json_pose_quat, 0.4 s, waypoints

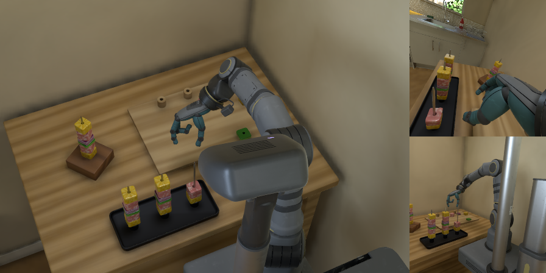R 403 76 178, -36 21 -91, 51 86 0, 28, tips 12 11 104, 12 67 105, 5 36 61. Base. Camera -440 434 1368, 56 -27 -79, -41 -91 2
{"arm": {"position": [0.403, 0.076, 0.178], "rotation": [0.205, -0.256, -0.943, -0.057], "gripper": 0.028, "thumb": [0.012, 0.011, 0.104], "index": [0.012, 0.067, 0.105], "middle": [0.005, 0.036, 0.061]}, "base": [0.000, 0.000, 0.000]}

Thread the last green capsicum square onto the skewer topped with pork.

{"arm": {"position": [0.441, -0.048, 0.160], "rotation": [0.202, -0.505, -0.830, -0.123], "gripper": 0.029, "thumb": [0.012, 0.010, 0.104], "middle": [0.005, 0.036, 0.062]}}
